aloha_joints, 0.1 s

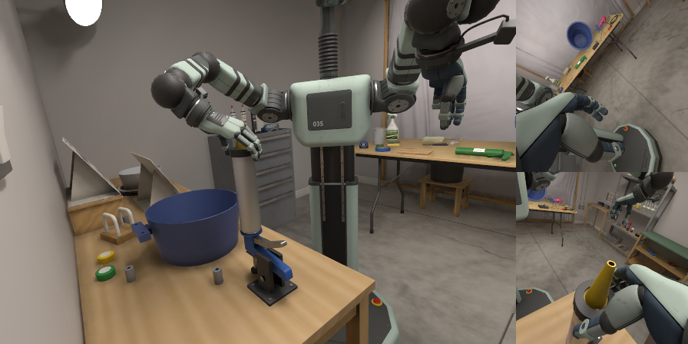R joints 127 31 28 72 -10 -81 -58, 495 -186 338, -50 9 -86, 19 98 0, 72, tips 13 -3 105, 17 81 105, 3 82 105, -11 83 102. L joints 133 3 1 63 -56 -114 -150, 490 224 376, -1 -1 -100, 87 -49 0, 46, tips 13 -10 104, 20 -69 105, 5 -68 105, -8 -34 56. Torso joints 762. Base. Camera 1052 32 433, -92 -30 -24, -29 95 -10
[2.317, 0.046, 0.024, 1.091, -0.978, -1.990, -2.625, 0.57, 0.013, -0.010, 0.104, 0.020, -0.069, 0.105, 0.005, -0.068, 0.105, -0.008, -0.034, 0.056, 2.215, 0.549, 0.491, 1.258, -0.170, -1.416, -1.014, 0.89, 0.013, -0.003, 0.105, 0.017, 0.081, 0.105, 0.003, 0.082, 0.105, -0.011, 0.083, 0.102, 0.762, 0.000, 0.000, 0.000]

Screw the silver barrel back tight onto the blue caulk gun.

[2.318, 0.046, 0.023, 1.092, -0.979, -1.989, -2.624, 0.58, 0.012, -0.010, 0.104, 0.020, -0.069, 0.105, 0.005, -0.068, 0.105, -0.008, -0.034, 0.055, 2.216, 0.550, 0.490, 1.260, -0.170, -1.415, -1.014, 0.80, 0.013, 0.002, 0.105, 0.017, 0.078, 0.105, 0.003, 0.077, 0.105, -0.011, 0.079, 0.102, 0.762, 0.000, 0.000, 0.000]
